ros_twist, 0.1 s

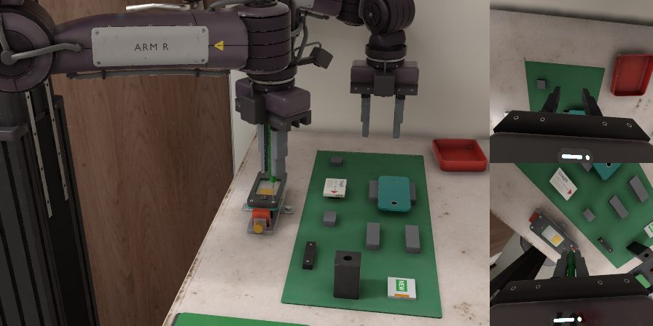R 318 -25 101, -1 0 -100, 77 -64 0, 13. L 470 216 65, 0 0 -100, 100 1 0, 42. Base. Camera 464 -847 496, -20 88 -42, 98 21 -4

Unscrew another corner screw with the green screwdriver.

right_twist: {linear: {x: 0.001, y: 0.000, z: -0.004}, angular: {x: 0.02, y: 0.01, z: -2.29}}
right_gripper: {position: 0.000}
left_twist: {linear: {x: 0.000, y: 0.000, z: 0.000}, angular: {x: 0.00, y: 0.00, z: 0.00}}
left_gripper: {position: 0.042}
cmd_vel: {linear: {x: 0.000, y: 0.000}, angular: {z: 0.00}}
